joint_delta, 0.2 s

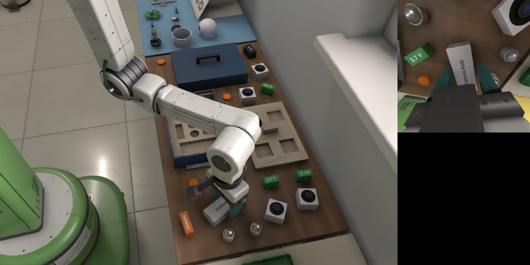R joints -62 4 109 99 -4 -97 -72, 549 -288 29, 0 0 -100, 43 -90 0, 56. Torso joints 598. Base. Camera 404 -672 832, 13 61 -78, 97 -24 -2

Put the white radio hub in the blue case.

R500500500499500501500460
